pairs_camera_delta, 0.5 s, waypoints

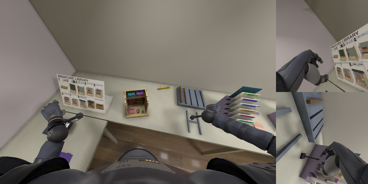R 565 162 677, 75 51 41, 22 -79 57, 12, tips 15 27 124, 16 66 125, 6 43 74, -10 41 66, -21 39 60. L -477 91 566, -45 1 89, 45 86 22, 28, tips 14 -18 124, 15 -76 126, 6 -44 74, -10 -40 66, -21 -39 60. Base. Head 0 52. Camera 722, 0 -61 -79

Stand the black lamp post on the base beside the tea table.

R: position x=+0 y=+10 z=+13 rotation rx=+0.1 ry=+0.0 rz=-0.1 grip=-4 thumb thumb_x=+0 thumb_y=+4 thumb_z=+0 index index_x=-1 index_y=-2 index_z=+0 middle middle_x=+0 middle_y=+0 middle_z=+0 ring ring_x=+0 ring_y=+0 ring_z=+0 little little_x=+0 little_y=+0 little_z=+0 | L: position x=+0 y=+0 z=+0 grip=-1 thumb thumb_x=+0 thumb_y=+0 thumb_z=+0 index index_x=+0 index_y=+0 index_z=+0 middle middle_x=+0 middle_y=+0 middle_z=+0 ring ring_x=+0 ring_y=+0 ring_z=+0 little little_x=+0 little_y=+0 little_z=+0 | base forward=+0 left=+0 turn_left=+0.0
